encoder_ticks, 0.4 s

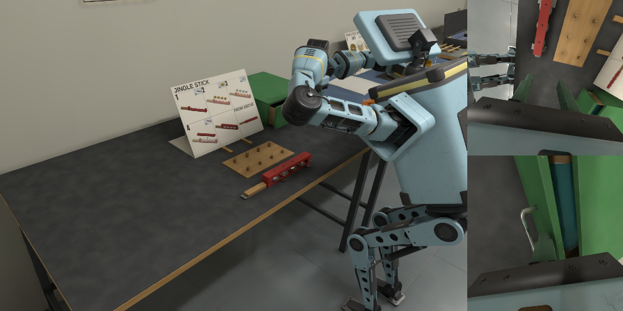R joints 133 13 -100 85 78 -75 -15, 618 -11 106, 42 3 -91, 91 0 42, 0. L joints 147 61 -83 122 116 -107 -23, 386 276 244, 0 0 -100, 100 2 0, 48. Torso joints 335. Base. Camera -336 1351 749, 62 -59 -51, -67 -74 3
3558,2191,908,3013,2931,1200,1874,0,3717,2745,1105,3439,3373,829,1784,48,335,0,0,2048

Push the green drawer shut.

3553,2184,909,2988,2931,1204,1858,0,3716,2744,1105,3438,3373,829,1784,48,335,0,0,2048
